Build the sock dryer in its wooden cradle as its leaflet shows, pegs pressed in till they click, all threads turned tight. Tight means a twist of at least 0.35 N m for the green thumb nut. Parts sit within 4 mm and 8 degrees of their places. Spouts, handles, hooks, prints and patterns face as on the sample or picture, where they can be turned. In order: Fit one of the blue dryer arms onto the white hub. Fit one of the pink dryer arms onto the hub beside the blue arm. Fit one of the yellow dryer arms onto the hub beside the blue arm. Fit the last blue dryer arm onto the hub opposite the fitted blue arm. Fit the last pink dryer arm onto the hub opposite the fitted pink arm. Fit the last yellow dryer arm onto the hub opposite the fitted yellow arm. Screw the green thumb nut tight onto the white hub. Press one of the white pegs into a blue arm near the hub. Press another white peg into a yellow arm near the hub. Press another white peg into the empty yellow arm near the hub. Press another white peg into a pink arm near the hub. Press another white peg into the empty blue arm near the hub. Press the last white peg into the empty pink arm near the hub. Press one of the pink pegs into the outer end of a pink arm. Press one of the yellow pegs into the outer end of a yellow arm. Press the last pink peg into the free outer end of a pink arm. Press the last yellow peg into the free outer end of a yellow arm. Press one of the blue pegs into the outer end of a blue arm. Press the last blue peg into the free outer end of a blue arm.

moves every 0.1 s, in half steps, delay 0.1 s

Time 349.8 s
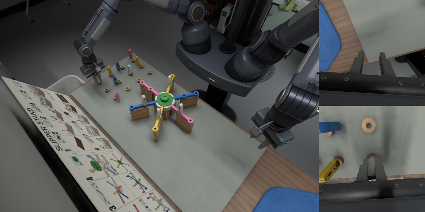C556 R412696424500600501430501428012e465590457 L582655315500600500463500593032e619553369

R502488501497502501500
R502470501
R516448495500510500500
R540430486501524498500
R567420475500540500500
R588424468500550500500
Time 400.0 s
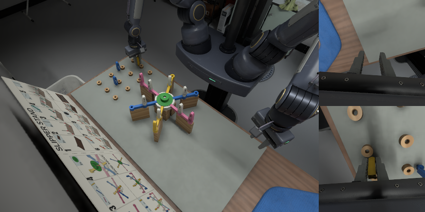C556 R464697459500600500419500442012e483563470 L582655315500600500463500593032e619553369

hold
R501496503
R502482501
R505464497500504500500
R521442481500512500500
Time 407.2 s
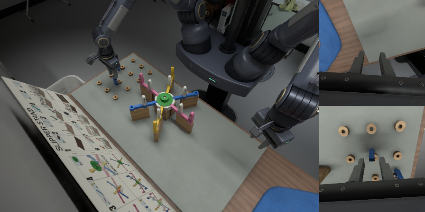C556 R436684421500600500428500570032e487569442 L582655315500600500463500593032e619553369

R502556501e480532479
R502554501e480532479
R501546503e482528484
R500530500497502501500e486520491
R501516503
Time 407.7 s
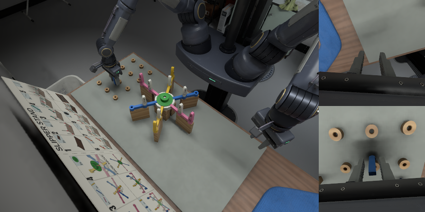C556 R436696421500600500429500570032e483576438 L582655315500600500463500593032e619553369

R501504503500500500500
hold
hold
R502500501500500500468
hold
hold
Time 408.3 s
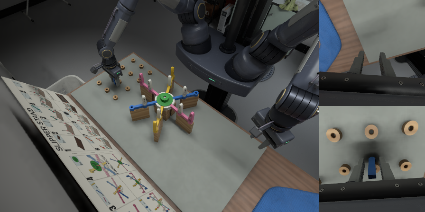C556 R436697421500600500429500570032e482577438 L582655315500600500463500593032e619553369

hold
hold
hold
R501494503
R502478501
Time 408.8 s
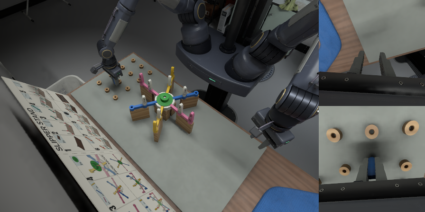C556 R437697421500600500429500570012e482577438 L582655315500600500463500593032e619553369

R504456495500504500500
R516434469500510500500
R532420441500518500500
R545422418500524500500
R553428400500528500500
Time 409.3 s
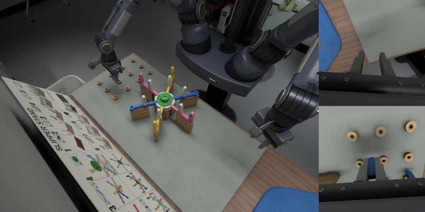C556 R442681410499600500438500578012e494568436 L582655315500600500463500593032e619553369

R557440394500528500500
R559444389500530500500
R560448387498532499500e563508449
R560454387498532499500e559516448
R557464396500528500500
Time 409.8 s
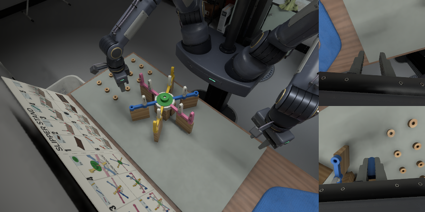C556 R458667381499600500461500592012e510568424 L582655315500600500463500593032e619553369

R548474408500524500500
R535494436498518499500
R521510462498512499500
R509512486
hold
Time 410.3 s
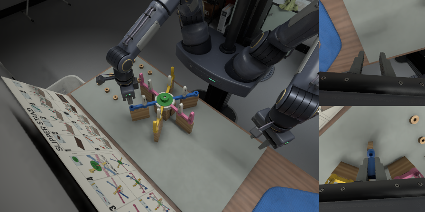C556 R466665366499600500474500597012e516573417 L582655315500600500463500593032e619553369

hold
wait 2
R499500504
R498500506
hold
hold
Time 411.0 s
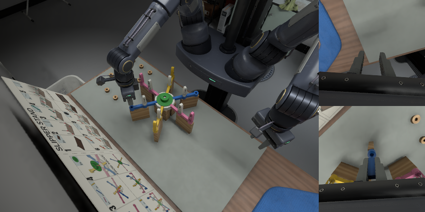C556 R466666366499600500474500597012e516572417 L582655315500600500463500593032e619553369

hold
R499508502
R500520500
R500526500
R499524502
R499520504
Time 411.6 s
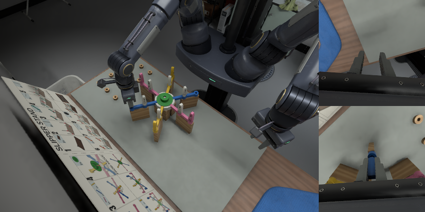C556 R466670366499600500474500597012e515575415 L582655315500600500463500593032e619553369

R499516504
R501516503
R499520502
R499524502
R499524502
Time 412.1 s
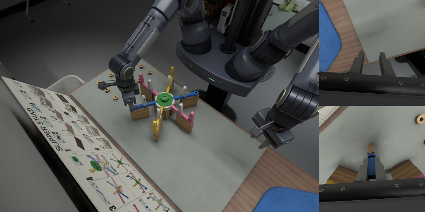C556 R466673366500600500474500597012e514576414 L582655315500600500463500593032e619553369

R499510502
R499498502
R499496502
hold
hold
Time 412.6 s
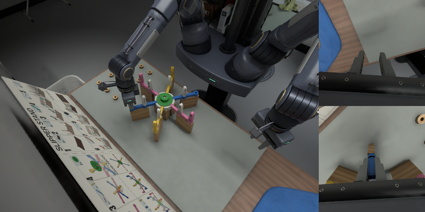C556 R466673366500600500474500597012e514576415 L582655315500600500463500593032e619553369

R499496504
R499496504500500500520
hold
hold
hold
hold
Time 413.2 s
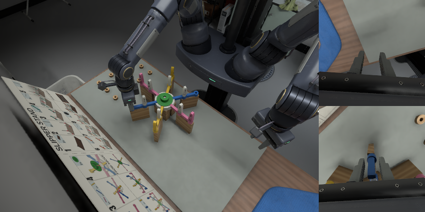C556 R465673366500600500474500597032e514576415 L582655315500600500463500593032e619553369

hold
R501496503
R501480503
R501458503
R501426503
R501402504
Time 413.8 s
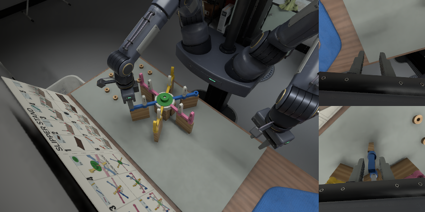C556 R466664366500600500474500597032e515572417 L582655315500600500463500593032e619553369

R495388515500498500500e513464531
R490394532500494500500
R478440569500490500500
R467490603500486500500
R459528619500486500500
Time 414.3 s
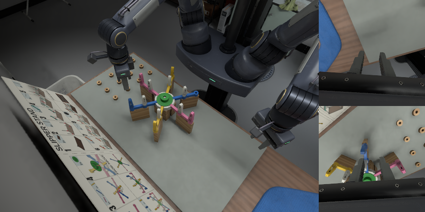C556 R461646379499600500468500595032e516561430 L582655315500600500463500593032e619553369

R460538617500486500500
R461544622502484501500
R462542618500484500500
R462542618500484500500e468492542
R460542617500486500500
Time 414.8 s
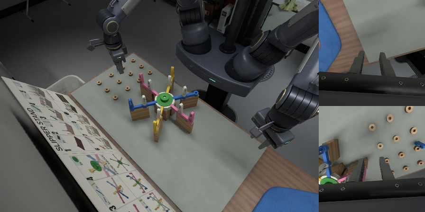C556 R450657409500600499455501589032e508556444 L582655315500600500463500593032e619553369

R463544616502486501500
R463548616502486501500
R464552612500486500500
R464556612500486500500
R469560595500486500500
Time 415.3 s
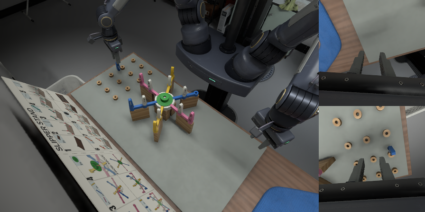C556 R440670439500600499444500583032e496558454 L582655315500600500463500593032e619553369

R477560572500488500500
R486552544
R493540523
R500522506
R501506503
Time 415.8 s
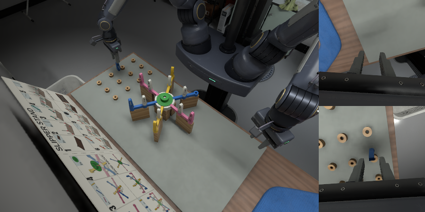C556 R436682449500600500439501580032e486564456 L582655315500600500463500593032e619553369

hold
hold
hold
R499500502500498500500
R502512501
R503532499502500501500
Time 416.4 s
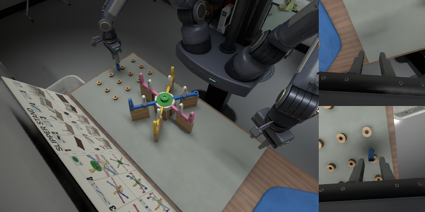C556 R436683449500600500439500579032e486564456 L582655315500600500463500593032e619553369

R503550499502500501500
R500556500
R501550503
R502540501
R502524501
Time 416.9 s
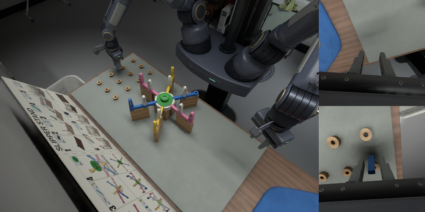C556 R436696449500600501439500579032e479572453 L581655315500600500463500593032e619553369

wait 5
R502498501
hold
hold
hold
R502500501500500500468
hold
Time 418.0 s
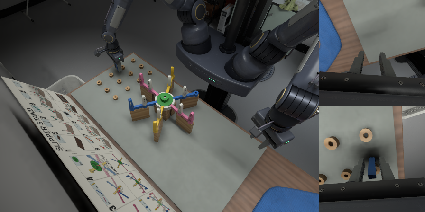C556 R436697449500600500439500579032e479572452 L582655315500600500463500593032e619553369

hold
hold
hold
hold
R502486501
R502466501e520482498
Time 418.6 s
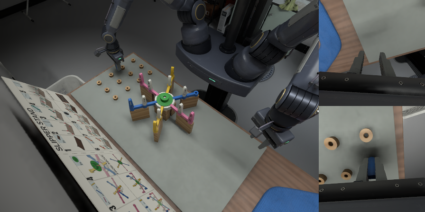C556 R436697449500600501439500579012e479572452 L582655315500600500463500593032e619553369

R511440493500502500500
R528412484500504500500
R552402470500506500500
R575402457500508500500
R591416445500510500500
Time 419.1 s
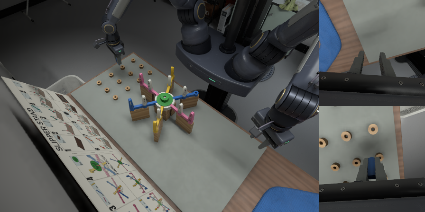C556 R444678444499600500441500581012e496558455 L582655315500600500463500593032e619553369

R602428438500512500500
R607438436501512498500e593460511
R610444433501512498500
R613452431500512500500
R613458431500510500500
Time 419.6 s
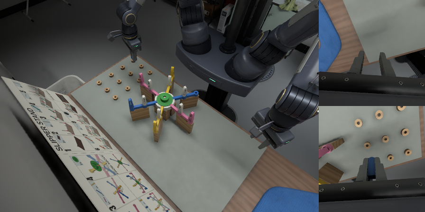C556 R471661428499600500450499587012e520547460 L582655315500600500463500593032e619553369

R613462431499510497500
R615464430499512497500
R618468429498512499500e568496492
R615474430500512500500
R615480430500512500500
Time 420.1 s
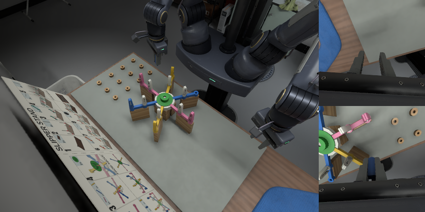C556 R500652410499600500459499591012e538545460 L582655315500600500463500593032e619553369

R618486427499512497500
R618498429499512497500
R615514430498512499500
R604536437498510499500e568530444
R578560454498508499500
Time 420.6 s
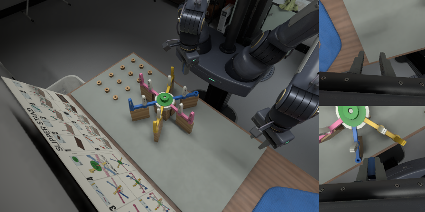C556 R531652391499600501470499595012e555550450 L582655315500600500463500593032e619553369

R547570471499506497500
R519560487499504497500
R503538497
R501516503
hold
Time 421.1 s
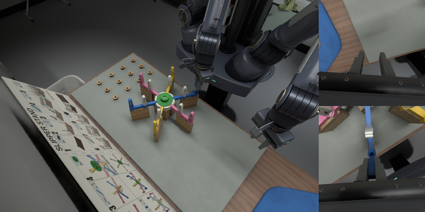C556 R540666386500600500474500596012e560555441 L582655315500600500463500593032e619553369

hold
R499500502
R497506501
R496516501
R496524501
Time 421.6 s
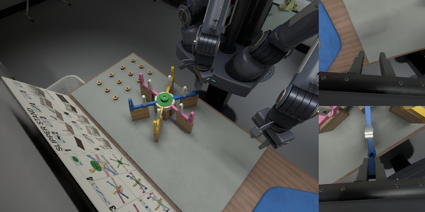C556 R540667386500600500473500596012e559556439 L582655315500600500463500593032e619553369

R497524501497500501500
R499520504
R501516504
R501518503
R499520502
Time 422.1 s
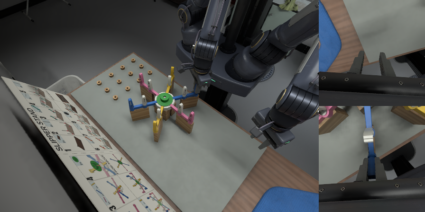C556 R539672386500600499473501596012e559557436 L582655315500600500463500593032e619553369

R499524502
R499528502
R499518502
R499506502
R499498502
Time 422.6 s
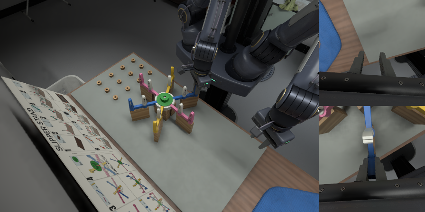C556 R539673385500600500473500596012e559558436 L582655315500600500463500593032e619553369

hold
hold
R499498504500500500500
hold
hold
hold
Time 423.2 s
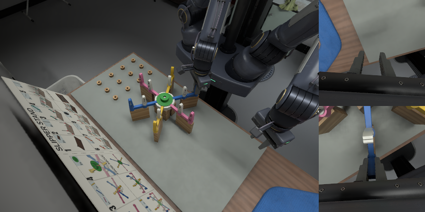C556 R539673386500600500473500596012e559557436 L582655315500600500463500593032e619553369

hold
R497500503
hold
hold
hold
R497498503499500502522
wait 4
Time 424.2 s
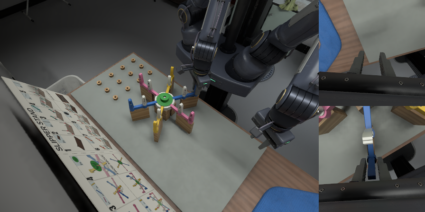C556 R539673386500600500473500596034e559557436 L582655315500600500463500593032e619553369

R501500503
R501490503
R501472503
R501446503
R501418503
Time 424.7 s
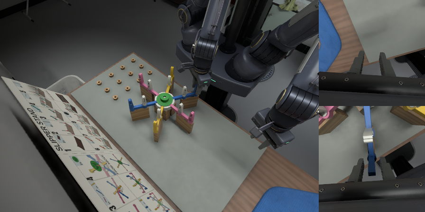C556 R539667386499600500473500596034e559555440 L582655315500600500463500593032e619553369

R493402510e494470563
R479394527e484468575
R461408550e469466583
R442430576e455468588
R428460592e445474587
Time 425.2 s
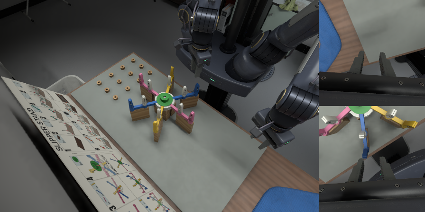C556 R531644395499600499473501596034e553547460 L582655315500600500463500593032e619553369

R424480599e439480585
R421494601e437488585
R418502604
R428510594
R438516583
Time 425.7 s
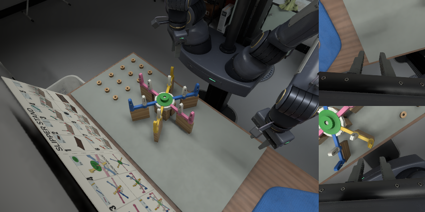C556 R511642419500600499473501596034e534544484 L582655315500600500463500593032e619553369

R446520569e432514566
R453528561e427520558
R463542549502500501500e453514529
R478532535e449518528
R490498518e422536553
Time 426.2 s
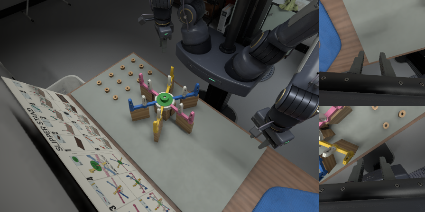C556 R500650433500600500474500596034e518548496 L582655315500600500463500593032e619553369

R498476506e423540555
R499482504
hold
R502498501
hold
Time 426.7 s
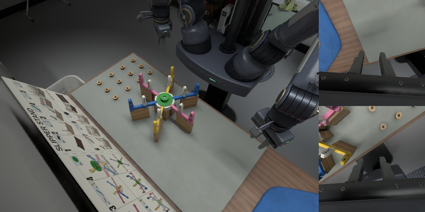C556 R500647433500600500474500596034e508554503 L582655315500600500463500593032e619553369

hold
hold
hold
hold
hold
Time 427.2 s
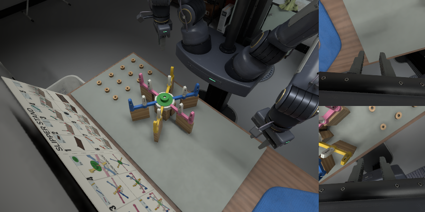C556 R500647433500600500474500596034e508553503 L582655315500600500463500593032e619553369

hold
hold
hold
hold
hold
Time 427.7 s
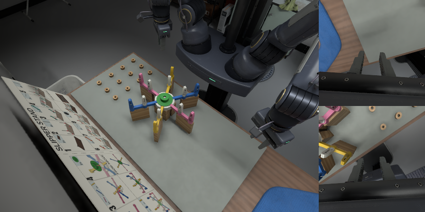C556 R500647433500600500474500596034e508553503 L582655315500600500463500593032e619553369

done
